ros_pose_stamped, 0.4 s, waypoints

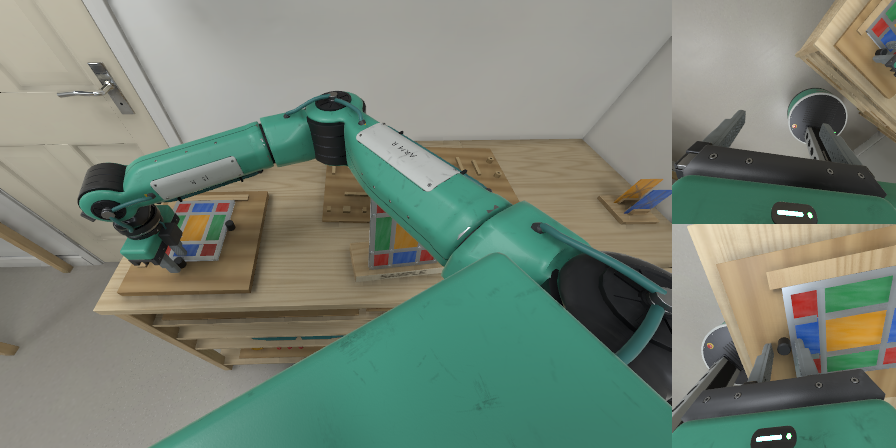R 540 140 49, 0 0 -100, 90 -44 0, 32. L 384 402 274, 0 0 -100, 0 -100 0, 110. Base. Head -28 52. Camera 121 -33 544, 54 -29 -79, -47 -88 0
right_pose: {position: {x: 0.5395, y: 0.1404, z: 0.0486}, orientation: {x: 0.850, y: 0.527, z: 0.002, w: 0.000}}
right_gripper: {position: 0.0325}
left_pose: {position: {x: 0.3840, y: 0.4022, z: 0.2736}, orientation: {x: 1.000, y: 0.000, z: -0.001, w: 0.001}}
left_gripper: {position: 0.1100}
base: {forward: 0.0000, left: 0.0000, turn_left: 0.000}
head: {pan: -0.489, tilt: 0.904}

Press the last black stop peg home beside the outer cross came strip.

right_pose: {position: {x: 0.5405, y: 0.1210, z: 0.0951}, orientation: {x: 0.850, y: 0.527, z: 0.002, w: 0.000}}
left_pose: {position: {x: 0.3838, y: 0.4022, z: 0.2736}, orientation: {x: 1.000, y: 0.000, z: -0.001, w: 0.000}}
